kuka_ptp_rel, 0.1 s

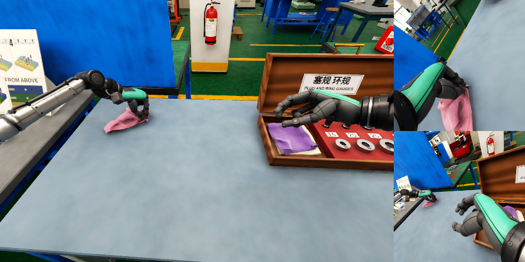R joints 85 84 -84 115 137 -30 14, 487 -179 174, -11 86 -50, 99 12 -1, 26, tips 15 26 124, 23 68 125, 6 67 125, -10 40 66, -22 39 59. L joints 72 47 -64 71 88 -52 -26, 652 250 27, 5 -4 -100, -77 64 -7, 0, tips 15 -38 125, 24 -50 126, 3 -49 126, -9 -40 60, -21 -39 55. Torso joints 229. Base. Head 4 36. Camera 149 6 444, 72 6 -70, 7 -100 -1

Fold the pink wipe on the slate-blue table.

R: GRIP(26.8)
L: PTP_REL {A1 0.06, A2 0.23, A3 0.05, A4 0.40, A5 -0.06, A6 -0.13, A7 0.26}
L: SET_middle({middle_x 0.3, middle_y 1.0, middle_z -0.6})
L: SET_ring({ring_x 0.1, ring_y -0.9, ring_z -1.5})
